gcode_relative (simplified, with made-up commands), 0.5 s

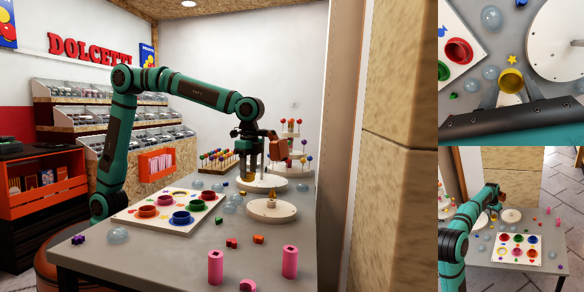R 734 186 872, 0 0 -100, 0 100 0, 50. Camera 1221 -545 1101, -64 75 -15, 76 65 1

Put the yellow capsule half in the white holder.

G91 G1 X-90.4 Y-78.0 Z-6.8 A0.0 B0.0 C0.0 S46.8
